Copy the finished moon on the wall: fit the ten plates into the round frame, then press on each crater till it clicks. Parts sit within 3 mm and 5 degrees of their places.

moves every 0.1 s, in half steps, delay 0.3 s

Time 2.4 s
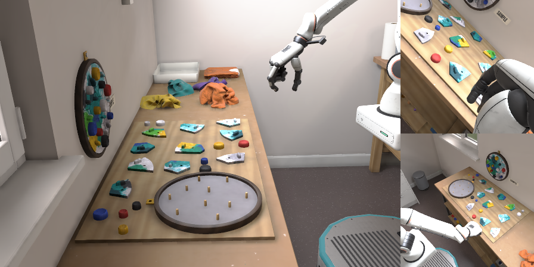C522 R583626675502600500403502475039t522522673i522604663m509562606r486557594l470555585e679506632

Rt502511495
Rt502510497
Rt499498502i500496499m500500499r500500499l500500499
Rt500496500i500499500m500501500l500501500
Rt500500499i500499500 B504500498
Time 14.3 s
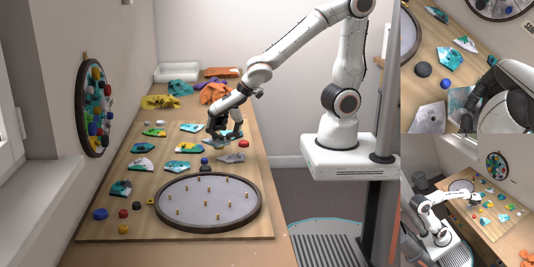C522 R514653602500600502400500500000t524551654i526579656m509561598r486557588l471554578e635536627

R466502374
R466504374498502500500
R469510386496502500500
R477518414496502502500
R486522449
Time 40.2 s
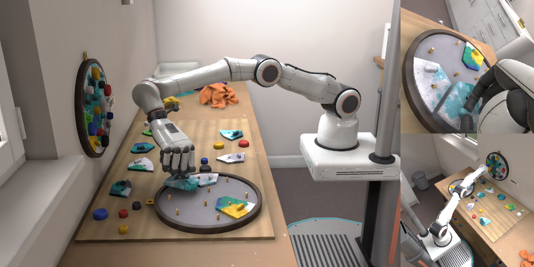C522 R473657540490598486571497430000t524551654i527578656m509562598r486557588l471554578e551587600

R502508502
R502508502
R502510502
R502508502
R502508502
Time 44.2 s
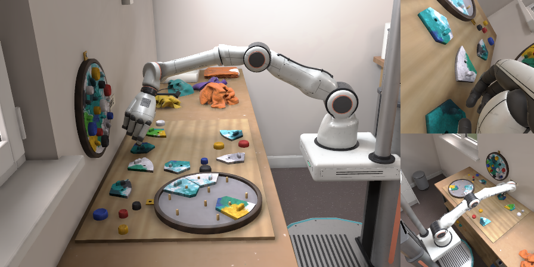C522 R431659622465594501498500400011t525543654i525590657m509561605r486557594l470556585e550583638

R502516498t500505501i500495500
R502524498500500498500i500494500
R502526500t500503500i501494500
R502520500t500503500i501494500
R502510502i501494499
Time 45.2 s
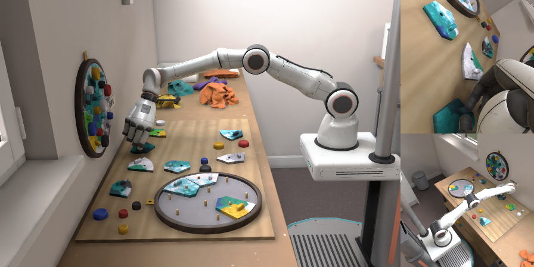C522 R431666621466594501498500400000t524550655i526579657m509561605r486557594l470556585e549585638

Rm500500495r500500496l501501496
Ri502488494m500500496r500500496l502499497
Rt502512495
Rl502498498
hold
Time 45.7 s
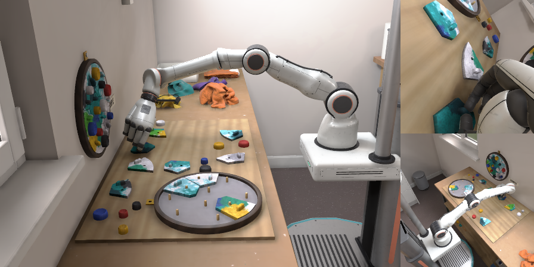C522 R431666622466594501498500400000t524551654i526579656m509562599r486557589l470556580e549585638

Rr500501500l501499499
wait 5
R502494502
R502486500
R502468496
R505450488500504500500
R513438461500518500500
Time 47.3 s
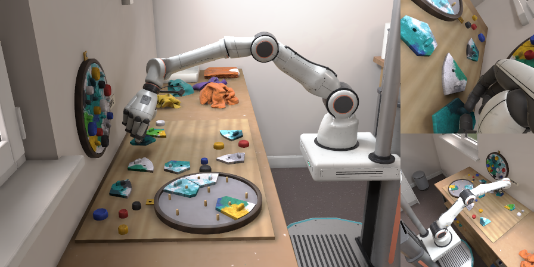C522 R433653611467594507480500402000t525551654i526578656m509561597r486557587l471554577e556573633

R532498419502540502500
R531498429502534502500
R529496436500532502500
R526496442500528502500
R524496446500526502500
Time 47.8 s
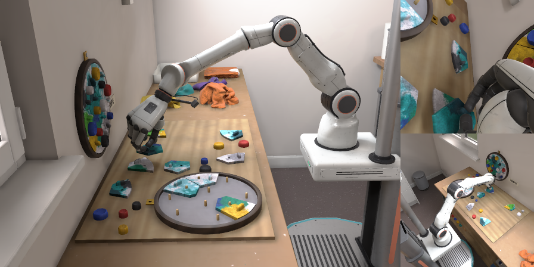C522 R442652588473594520442501418000t525551654i526578656m509561597r486557587l471554577e570557619

R524498450500526500500
R526496452500524500500
R526496452500526500500
R528498450500528500500
R532498443502530500500
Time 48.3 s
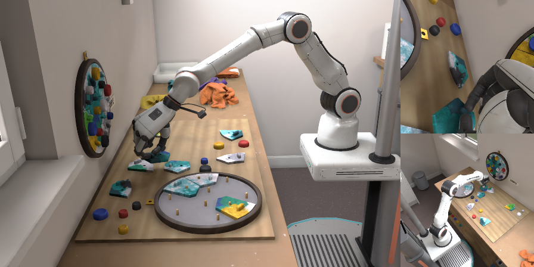C522 R449652573479594526423500436000t525551654i526578656m509561597r486557587l471554577e577553610

R539498435502534500500
R544498426502540500500
R554496416500548502500
R563496403500554502500
R568498400502554500500
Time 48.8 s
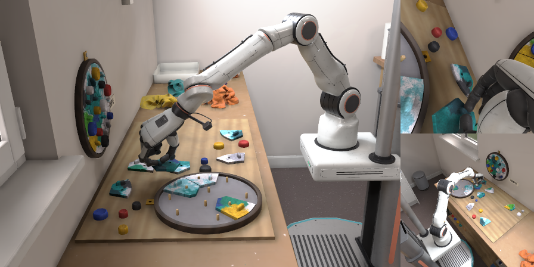C522 R458652557487594531408500461000t525551654i526578656m509561597r486557587l471554577e580553601

R571500402502554498500
R575502406502554498500
R573506412502552498500
R561514431502540498500
R544522452502528498500
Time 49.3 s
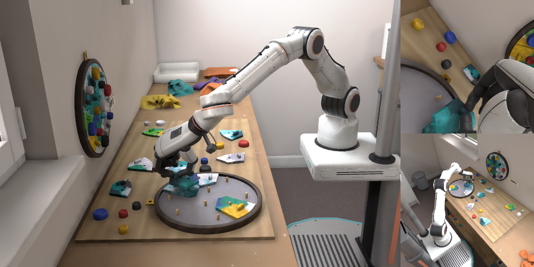C522 R475652531502595533400499509000t525551654i526578656m509561597r486557587l471554577e581562583

R526518476500516496500
R511512493500506496500
R504504502
hold
hold
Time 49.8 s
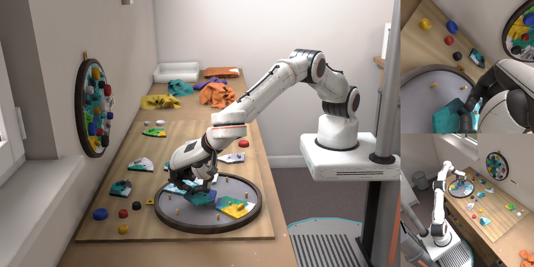C522 R487656517511594531407499537000t525551654i526578656m509561597r486557587l471554577e579577568

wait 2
R502498502498500498500
R500500502494498494500
R498504504492498495500
R500506504
R502508504
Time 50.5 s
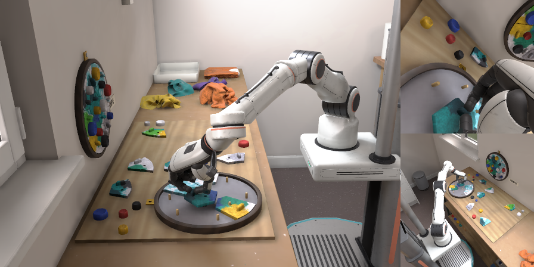C522 R488657517513594531407501537000t525551654i526578656m509561597r486557587l471554577e579578567

R502508502
R502510502
R502510502
R502510502
R502508502
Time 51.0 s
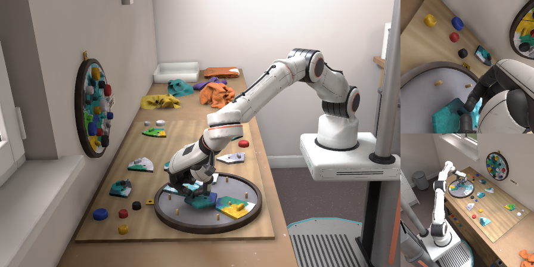C522 R487659517515595528407504536000t525551654i526578656m509561597r486557587l471554577e578577569

R502508502
R502506502
R502504502
hold
R502500502
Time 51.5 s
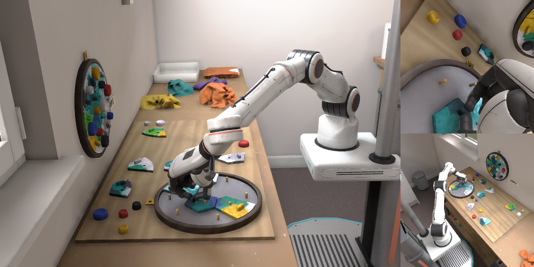C522 R487662517515595528407504536000t525551654i526578656m509561597r486557587l471554577e578578568

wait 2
R502498502t501507497i501493497l499500500
R502496502t500501499i500499499l499500500
Rt500499500i500501500l501500500
R502494502t500498500i500502500l501500500
R502490502t500498500i500502500
R500484504t500497500i500502500
R497474508t500493500i499508500m500500503r500500502l501500502
R488466521498504500500t500495500i499508500r500500503l500501504
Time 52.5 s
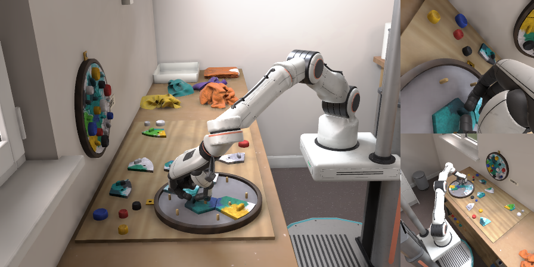C522 R488663517515595528407504536000t525550654i526580657m509561597r486557587l470554578e578578568

R466470553494508502500i499506500m500499504l500501504
R446480584490512505500i499502500m500500505r500500503l500501504
R432490604489516507500r500500503
R428494608489518507500r500500503
R428496610489516509500m500501502l500501501
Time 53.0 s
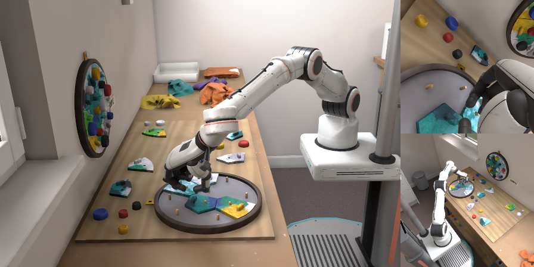C522 R484657522515596526408504538010t525543654i525589656m509561601r486557589l470554581e577575572

R429496612491516511500
R430498610491516509500
R428498610491518511500
R428498610491518511500
R428498610491516511500
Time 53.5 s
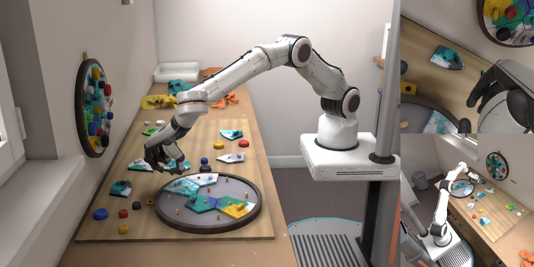C522 R464656550511598513414503551011t525543654i525590656m509562605r486557593l470555584e571568586

R428500610491516511500
R434506604493516513500
R450514578495512510500
R466522553496508506500
R484516525
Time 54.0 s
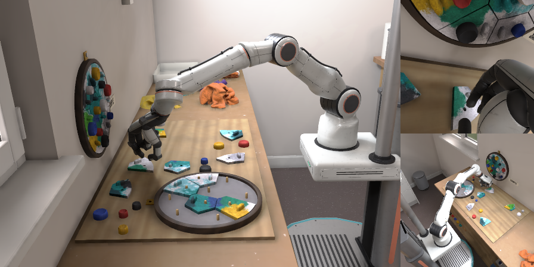C522 R443656580505600503423502564011t525543654i525590656m509562605r486557593l470556584e563570599

R497508508500502504500
R502500500
hold
hold
hold
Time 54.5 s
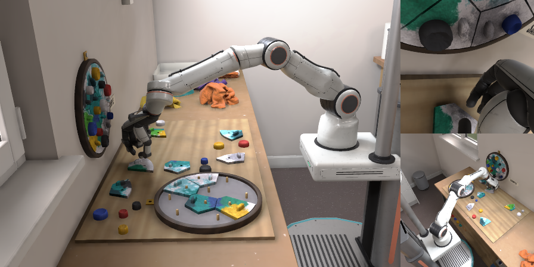C522 R435660592500600499428501569011t525543654i525590656m509562605r486557593l470556584e558573603

R502508500t500505500i501495500
R502516500
R502524502i501495500
R500524502t500502500i500495500
R502518502t500502500i500495500
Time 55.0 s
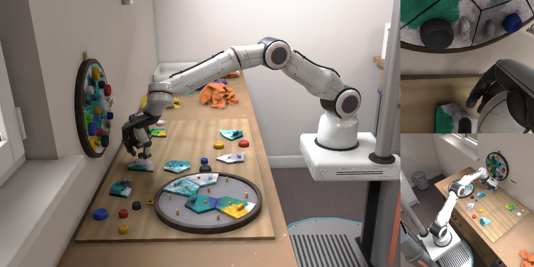C522 R435662592500600499428500569007t525546654i525587657m509562605r486557593l470556584e558573603

R502510502t499503500i500495500
Rt500503500i500499500
Rt500499500i500499500
Rt501504498i501495498m500500498r500500499l501500499
Rt501509496i502490495m500499495r500500496l501500496
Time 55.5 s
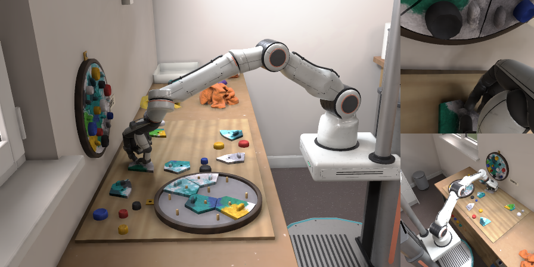C522 R434667592499600499428500569000t524550655i526581657m509562606r486557593l470556584e557575603

Rt501513494i502488493
Ri502489494m500500495r500500496l501501496
Rt502513495i503488494m500500496r499500497l502499497
hold
Ri502488494l501498498
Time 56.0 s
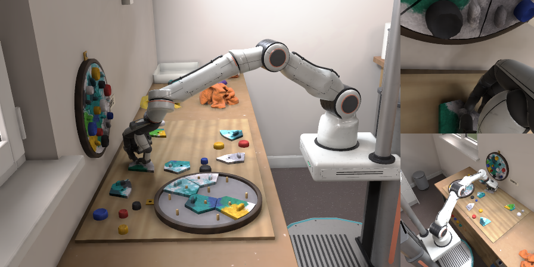C522 R434667592500600499428500569000t524551654i526579656m509561601r486557589l470556581e557575603

Rr500501499
hold
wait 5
R502494502
R502486502
R506466500
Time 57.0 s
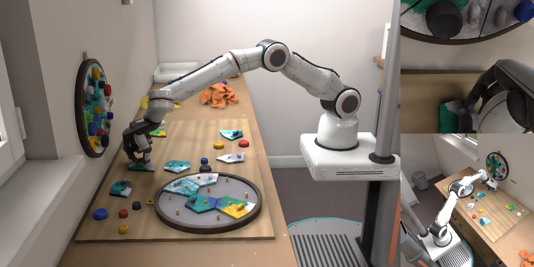C522 R434667592499600499428500569000t525552654i527579657m509561597r486558586l471554577e557575603

R515446493
R546434470502504500500
R576438448502510500500
R599460432500512500500
R609484427500512498500
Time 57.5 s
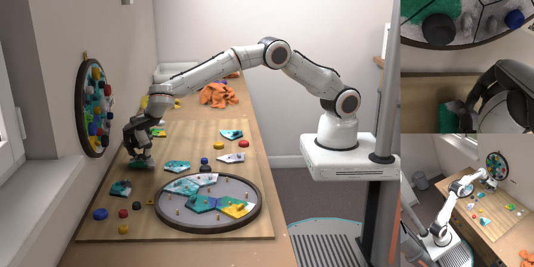C522 R436661591499600499428500569000t525552654i527579657m509561597r486558586l471554577e559572603

R614498423502512496500
R614500421500514496500
R616498423500514498500
R616498425500512498500
R616498423500512496500
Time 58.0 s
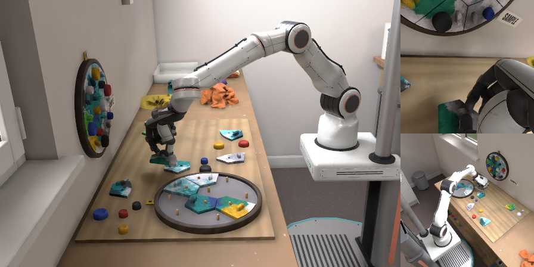C522 R461652573499600500435499576000t525552654i527579657m509561597r486558586l471554577e575559597

R614500423500514496500
R614500421500514496500
R614500423500512496500
R616502423500512496500
R610506425500512496500
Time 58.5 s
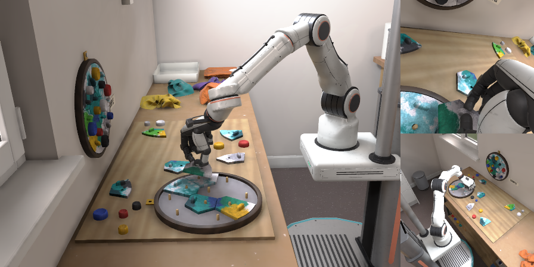C522 R492652552498600500445499584000t525552654i527579657m509561597r486558586l471554577e588553591

R586516443500510496500
R557524461498508496500
R531520482
R512510495
hold
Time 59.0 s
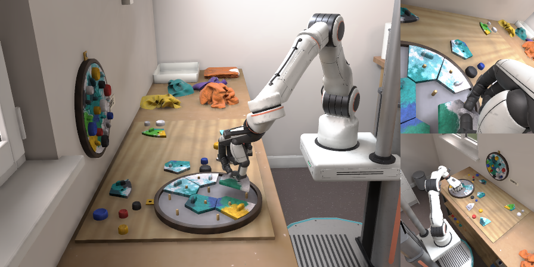C522 R520654533499600501455499589000t525552654i527579657m509561597r486558586l471554577e597553583

R500500502
hold
hold
hold
R500502502498498502500
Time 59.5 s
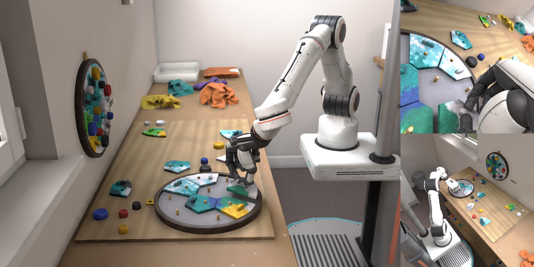C522 R524657530500600500456500590000t525552654i527579657m509561597r486558586l471554577e597554581

R500504502498496502500
R502506502
R502508502
R500510502
R500510502
R500508502
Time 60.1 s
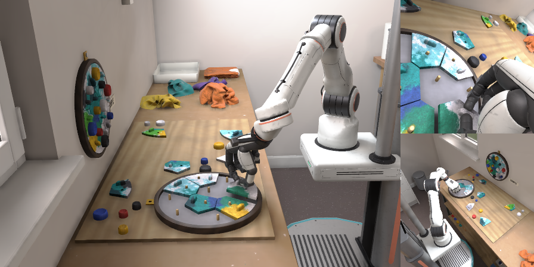C522 R524659530499600499455501589000t525552654i527579657m509561597r486558586l471554577e597553581

R502508502
R502510502
R502510502
R500508502
R500506502
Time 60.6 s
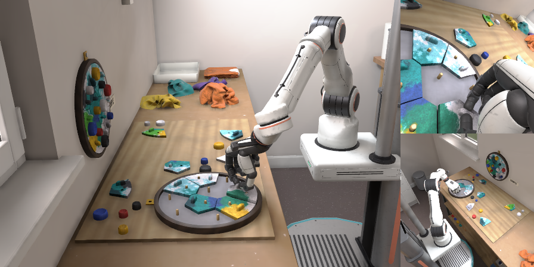C522 R523662530499600499455501589000t525552654i527579657m509561597r486558586l471554577e597554580

R502504502
R502502502
hold
hold
R502500502t501507497i501493496l499500500
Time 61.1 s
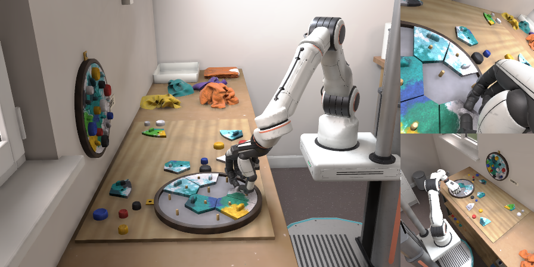C522 R523664530499600499455501589000t525552654i527579657m509561597r486558586l471554577e596555580

R502496502t500501500i500499500l499500500
Rt500499500i500501500l501500500
R502494502t500498500i500501500l501500500
R502490502t500498499i500502499
R500484502t500497499i500502499
R497474508t500493500i499509500m500500503r500500503l501500502
R490466521500498500500t500495500i498508500m500500505l500501504
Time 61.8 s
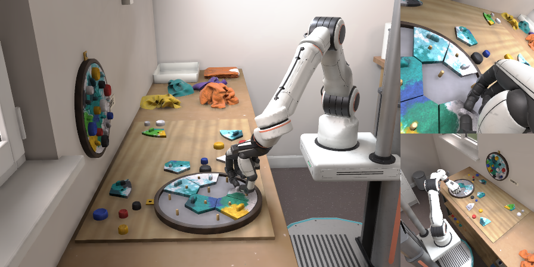C522 R524663530499600499455501589000t525550655i527581657m509561597r486558586l470554577e596555580

R470468555500494500500t500497501i498505500m500501506r500501504l500501504
R449476586500490500500r500500503l500501504
R436488607500488500500m499501503r500500503
R433494614500488500500
R433498616500488502500m500500501r500499502l500501502
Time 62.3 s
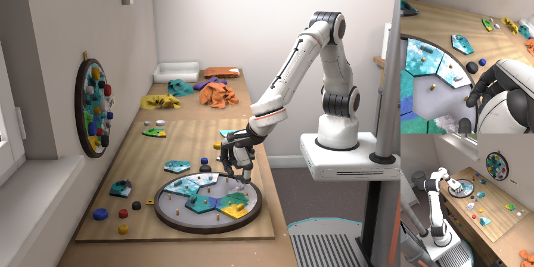C522 R519657538499600499452501588011t525543655i525590657m509561603r486558590l470555581e597551585

R433498616502488502500
R433498616502488502500
R431498616502488502500
R433496616502490504500
R433498614502490504500
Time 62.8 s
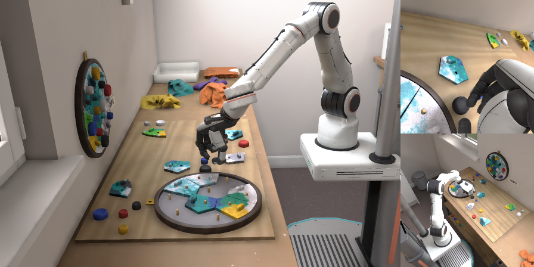C522 R500656568501600498442502581011t525543655i525590657m509562605r486557594l470556585e597545600

R433498616502488502500
R433498618502488502500
R433498616500488504500
R431498614500488504500
R431498616502488504500
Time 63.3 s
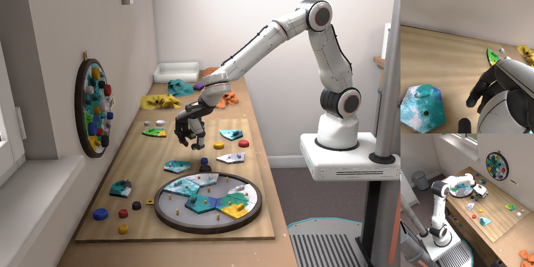C522 R482656599501600499433502574011t525543655i525590657m509562605r486557594l470556585e593544611

R431498618502488504500
R433498616500488504500
R433498614500490504500
R433498616502490504500
R433500616502488504500
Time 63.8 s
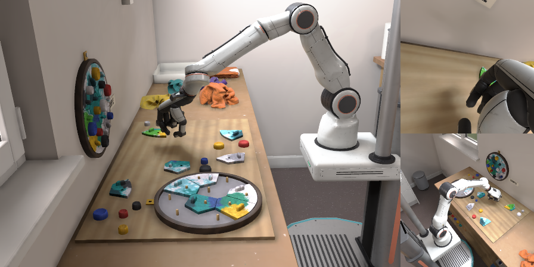C522 R463656630501600499425501566011t525543655i525590657m509562605r486557594l470556585e585547620

R433502614502488504500
R434506609500490504500
R448514584500492504500
R466520557502494504500
R484516527
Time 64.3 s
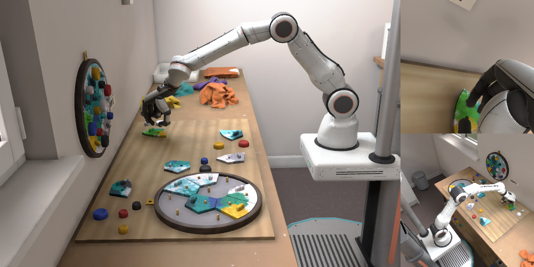C522 R444656660501600500418501557011t525543655i525590657m509562605r486557594l470556585e572556632

R495510510
hold
hold
hold
hold
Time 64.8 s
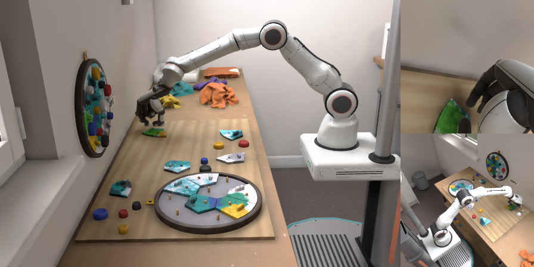C522 R438660671500600500416500554011t525543655i525590657m509562605r486557594l470556585e565563638

hold
R502498498
hold
R500498498
hold
hold
